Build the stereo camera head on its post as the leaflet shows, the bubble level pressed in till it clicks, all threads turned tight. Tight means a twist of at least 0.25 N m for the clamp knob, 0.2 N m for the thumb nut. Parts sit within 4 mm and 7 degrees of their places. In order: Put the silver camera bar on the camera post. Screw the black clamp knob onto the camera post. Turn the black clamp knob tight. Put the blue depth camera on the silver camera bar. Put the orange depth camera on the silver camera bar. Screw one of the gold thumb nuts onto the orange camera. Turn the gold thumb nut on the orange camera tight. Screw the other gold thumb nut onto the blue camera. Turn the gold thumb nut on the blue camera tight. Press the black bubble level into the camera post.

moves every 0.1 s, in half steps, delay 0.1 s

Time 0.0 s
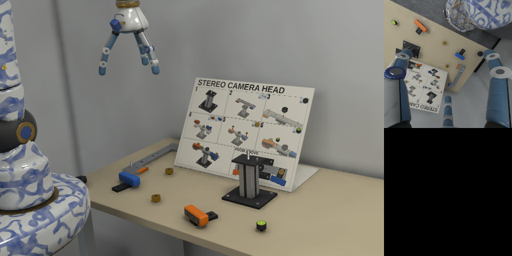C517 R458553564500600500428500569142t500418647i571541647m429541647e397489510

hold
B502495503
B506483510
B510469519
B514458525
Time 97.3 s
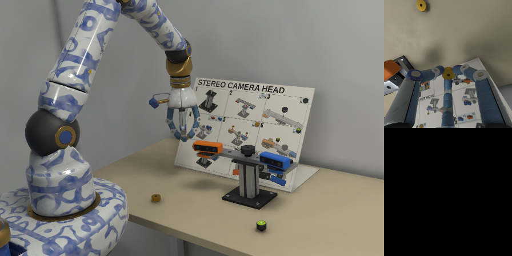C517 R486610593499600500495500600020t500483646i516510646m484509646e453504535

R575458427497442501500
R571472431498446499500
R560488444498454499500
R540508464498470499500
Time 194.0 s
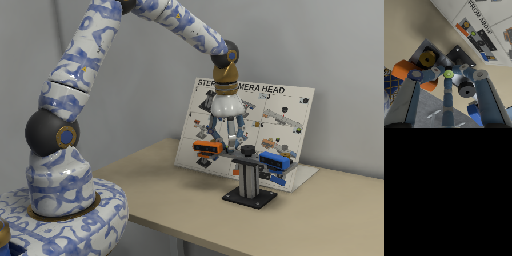C517 R516612568499600501592501461018t500484646i516509646m485509646e457506534

hold
Rt500511495i486491493m514492493
Rt500518490i478487486m522487486
R500502500t500520489i476485484m524486484
R500504500m524486484
R500508500t500519489i476485484
R500510500
R500514500
R500516500
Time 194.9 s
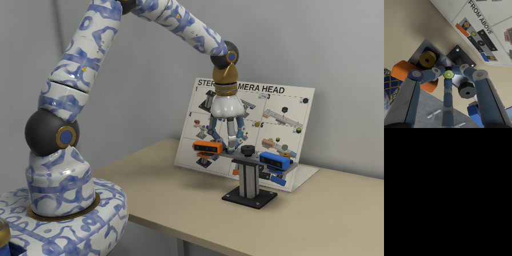C517 R516613568500600501592501461017t500485646i515509645m486509646e457506534

R500518500
hold
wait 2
R500510500
R500504500
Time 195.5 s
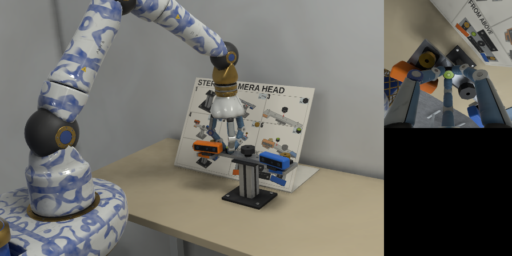C517 R516613568500600501592500461017t500485645i515509645m486508645e457506534

R500500500
R500496500
R500494500
hold
hold
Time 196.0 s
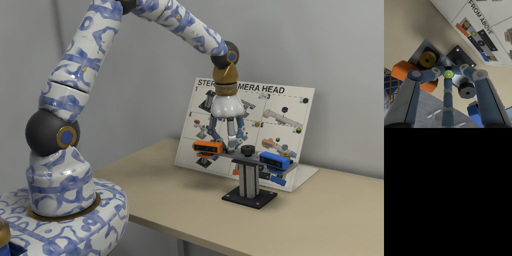C517 R516613568499600501592501461017t500485645i515509645m486508646e457506534

R500500500
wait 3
Rt500512494i484491491m516491491
Rt500502499i497498499m503498499
Rt500499500i501500500m499500500
Rt500499500i501501500m499501500
Rt500499500i501501500m499501500
Rt500498500i501501500m499501500
Rt500498499m499501499
hold
Rt500499500m499500500
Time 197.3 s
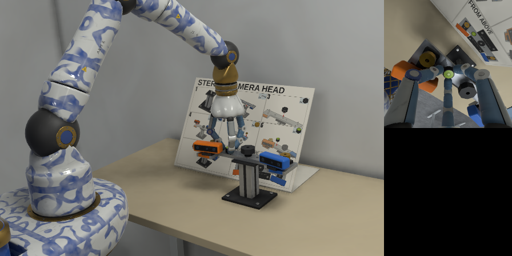C517 R516613568499600501592501461023t500481646i518510646m483510646e457506534

Rt500498501m499500501
Rt500498501i501500500m498501501
hold
Rt500499500
Ri501501500
hold
R498488499t500495500i504503500m496502500
R498464499t500489500i509505500m491505500
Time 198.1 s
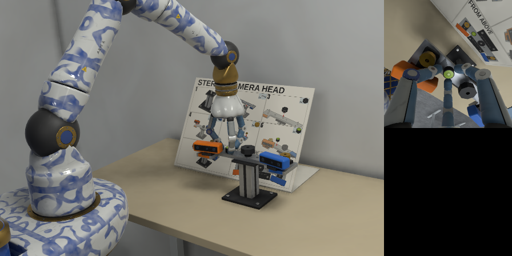C517 R516613568499600501592501461029t500478646i520511646m481511646e457506534

R496436495t500485500i513507500m487507500
R483414486m490506500
R463408476
R443416463
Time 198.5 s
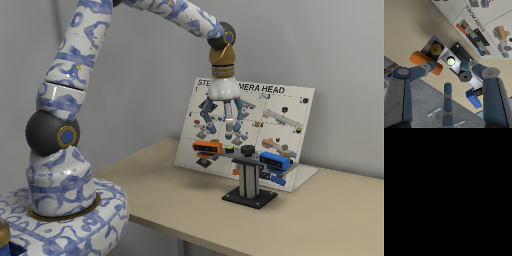C517 R513598566500600501592500461057t500463646i532518646m469518647e451501530

R434434455499502502500
R433458452
R442482458
R459502471
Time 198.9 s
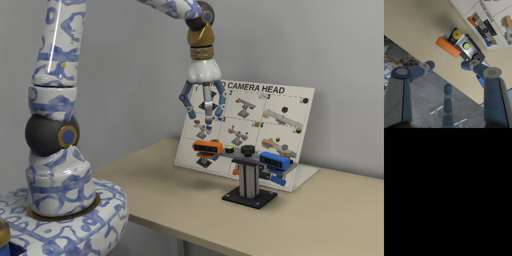C517 R502586558500600501592500461060t500462646i533519646m467519647e438493517

R475512484
hold
hold
hold
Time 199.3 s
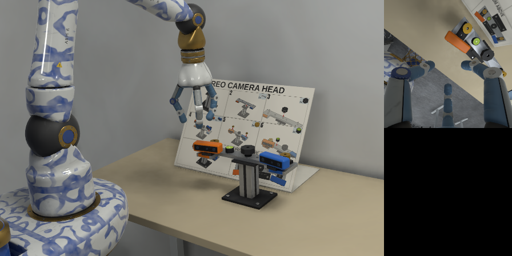C517 R496587554500600500592500461060t500462646i533519646m467519647e434491512

R500502500
hold
hold
hold
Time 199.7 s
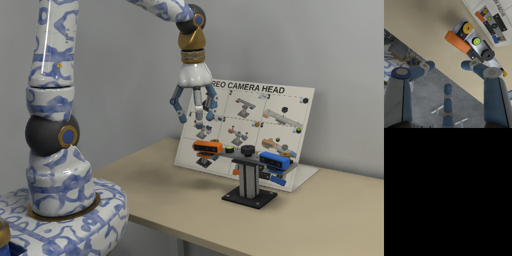C517 R496588554500600500592501461060t500462646i533519646m467519647e434491512

hold
hold
hold
hold
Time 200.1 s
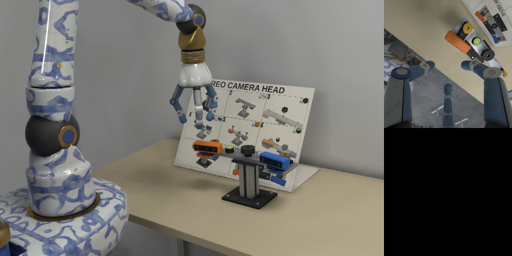C517 R496588554500600500592501461060t500462646i533519646m467519647e434491512

hold
hold
hold
hold
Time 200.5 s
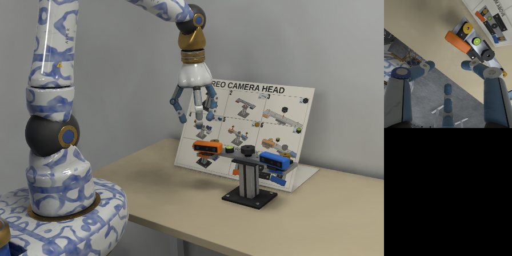C517 R496588554500600500592501461060t500462646i533519646m467519647e434491512

done
